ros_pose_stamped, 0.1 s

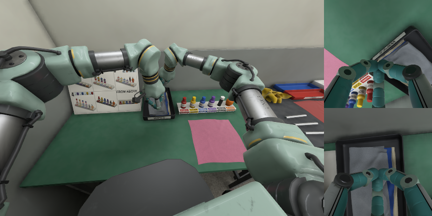R 708 -226 134, 47 3 -88, -66 -66 -37, 0, tips 0 -7 146, 5 5 147, -8 3 146. L 478 -117 156, 5 -14 -99, 48 87 -10, 0, tips 0 8 146, 5 -4 147, -8 -3 147. Base. Head -17 43. Camera 106 -26 506, 70 -22 -69, -30 -96 0
right_pose: {position: {x: 0.7081, y: -0.2260, z: 0.1336}, orientation: {x: -0.885, y: 0.397, z: -0.214, w: 0.113}}
right_gripper: {position: 0.0000}
right_thumb: {thumb_x: 0.0000, thumb_y: -0.0072, thumb_z: 0.1459}
right_index: {index_x: 0.0050, index_y: 0.0049, index_z: 0.1469}
right_middle: {middle_x: -0.0078, middle_y: 0.0034, middle_z: 0.1465}
left_pose: {position: {x: 0.4780, y: -0.1171, z: 0.1558}, orientation: {x: 0.246, y: 0.966, z: -0.060, w: 0.041}}
left_gripper: {position: 0.0000}
left_thumb: {thumb_x: 0.0000, thumb_y: 0.0078, thumb_z: 0.1463}
left_index: {index_x: 0.0053, index_y: -0.0043, index_z: 0.1468}
left_middle: {middle_x: -0.0076, middle_y: -0.0028, middle_z: 0.1468}
base: {forward: 0.0000, left: 0.0000, turn_left: 0.000}
head: {pan: -0.300, tilt: 0.750}

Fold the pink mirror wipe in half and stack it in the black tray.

right_pose: {position: {x: 0.6839, y: -0.2242, z: 0.1517}, orientation: {x: -0.885, y: 0.410, z: -0.189, w: 0.111}}
right_thumb: {thumb_x: 0.0000, thumb_y: -0.0038, thumb_z: 0.1441}
right_index: {index_x: 0.0004, index_y: 0.0013, index_z: 0.1438}
right_middle: {middle_x: -0.0030, middle_y: 0.0024, middle_z: 0.1442}
left_pose: {position: {x: 0.4619, y: -0.1123, z: 0.1554}, orientation: {x: 0.290, y: 0.955, z: -0.053, w: 0.036}}
left_thumb: {thumb_x: 0.0000, thumb_y: 0.0049, thumb_z: 0.1442}
left_index: {index_x: 0.0005, index_y: -0.0021, index_z: 0.1442}
left_middle: {middle_x: -0.0034, middle_y: -0.0004, middle_z: 0.1437}
base: {forward: 0.0000, left: -0.0001, turn_left: 0.000}
head: {pan: -0.302, tilt: 0.750}
